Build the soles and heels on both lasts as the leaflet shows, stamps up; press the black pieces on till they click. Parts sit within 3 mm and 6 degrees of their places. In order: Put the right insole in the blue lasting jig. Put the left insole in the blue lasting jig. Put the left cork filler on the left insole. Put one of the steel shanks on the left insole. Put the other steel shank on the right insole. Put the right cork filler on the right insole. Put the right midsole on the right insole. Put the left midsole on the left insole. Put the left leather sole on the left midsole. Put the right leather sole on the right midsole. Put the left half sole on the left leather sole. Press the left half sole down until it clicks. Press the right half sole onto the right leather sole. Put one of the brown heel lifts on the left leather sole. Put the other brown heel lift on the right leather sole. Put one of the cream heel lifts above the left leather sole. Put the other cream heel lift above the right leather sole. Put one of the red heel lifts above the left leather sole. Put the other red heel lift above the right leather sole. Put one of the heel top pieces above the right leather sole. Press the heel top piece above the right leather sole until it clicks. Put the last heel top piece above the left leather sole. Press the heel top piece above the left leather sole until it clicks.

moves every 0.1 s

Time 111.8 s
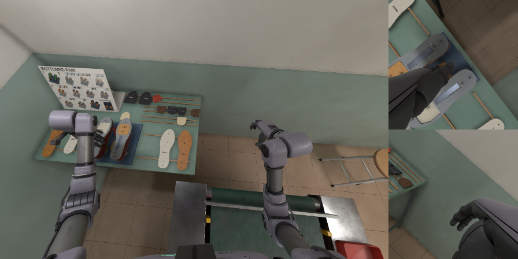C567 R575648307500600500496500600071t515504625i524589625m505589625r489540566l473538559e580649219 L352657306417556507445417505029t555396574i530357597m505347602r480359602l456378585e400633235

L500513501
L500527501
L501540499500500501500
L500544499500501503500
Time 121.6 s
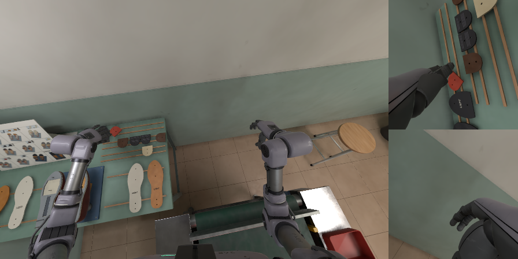C567 R575648307500600500496500600071t515504625i524589625m505589625r489540566l473538559e580649219 L358673305435576500453460421028t555396574i530357597m505350606r480358602l456378585e389631208

L507517492519474495500
L507517492518474496500
L507517492518474496500
L507518491518473496500
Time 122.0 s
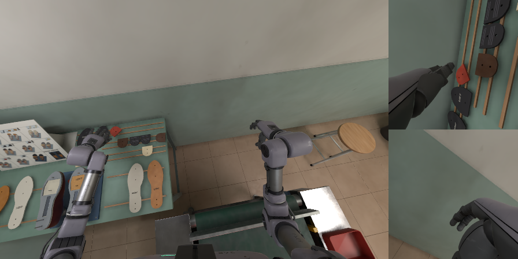C567 R575648307500600500496500600071t515504625i524589625m505589625r489540566l473538559e580649219 L361680301441580498486487402028t555396574i530357597m505350606r480358602l456378585e396637199

L507518491517472496500
L507517492516472496500
L507516492516472497500
L506517492515472497500
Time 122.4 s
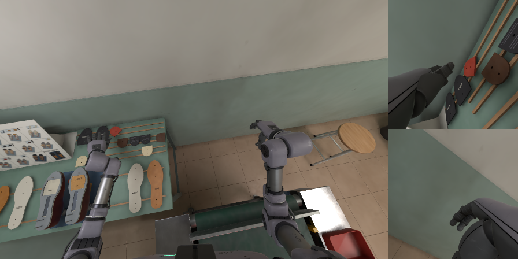C567 R575648307500600500496500600071t515504625i524589625m505589625r489540566l473538559e580649219 L364688297447585495526510404028t555396574i530357597m505350606r480358602l456378585e408644197

L506517492514472497500
L506517493514471498500
L506516492513471498500
L507516492512471498500
